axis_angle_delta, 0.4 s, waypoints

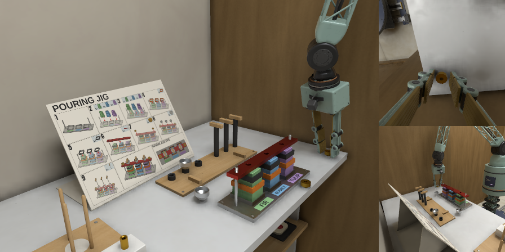R 649 -318 30, -7 -25 -97, 96 -26 0, 38. Camera 323 697 456, 66 -68 -32, -72 -69 -3

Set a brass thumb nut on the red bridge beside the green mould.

position: 0.0 0.0 0.1; rotation: 0.50 0.00 0.87 0.3; gripper: 1.6
